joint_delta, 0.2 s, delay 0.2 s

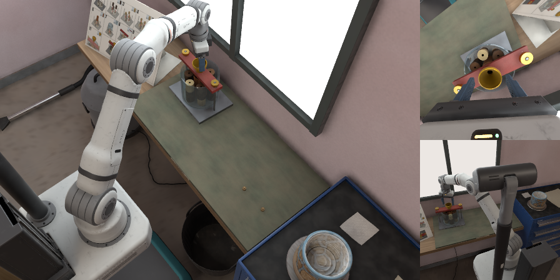R joints -23 42 70 0 67 51, 667 253 225, 2 0 -100, 47 88 1, 70. Torso joints 529. Base. Camera 8 -555 1285, 36 41 -84, 75 -66 0

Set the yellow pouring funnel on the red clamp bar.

R497371628500501503500
